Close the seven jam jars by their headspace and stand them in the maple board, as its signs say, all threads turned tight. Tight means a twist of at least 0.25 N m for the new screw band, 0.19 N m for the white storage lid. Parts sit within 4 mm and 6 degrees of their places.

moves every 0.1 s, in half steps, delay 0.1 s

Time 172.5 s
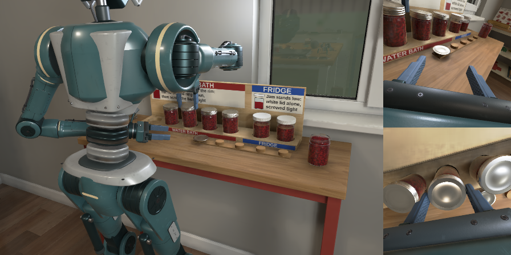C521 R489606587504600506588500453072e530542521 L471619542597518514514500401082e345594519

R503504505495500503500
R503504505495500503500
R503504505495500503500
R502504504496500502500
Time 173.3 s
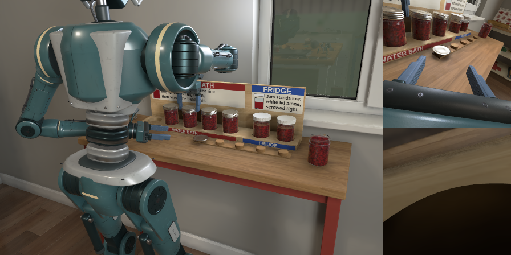C521 R490609589500600500588500453081e526544523 L471619542597518514514500401082e345594519

R500502500
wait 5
R502500499
hold
hold
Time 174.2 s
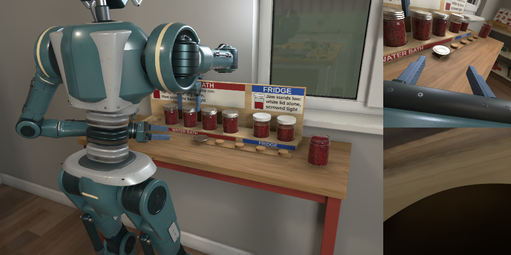C521 R491609589500600500588500453081e526544523 L471619542597518514514500401082e345594519

hold
Re501510497
Re499530494
Re495544491
R502502499e493546490
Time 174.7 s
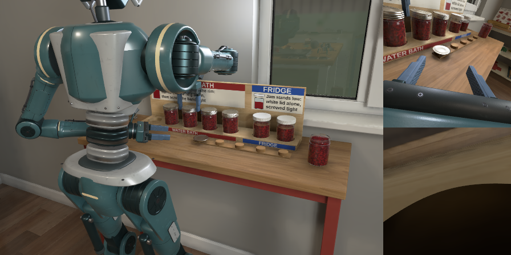C521 R490609589500600500588500453081e526547522 L471619542597518514514500401082e345595519

Re487546493
Re485544492
Re482544491
R503502501e477542492
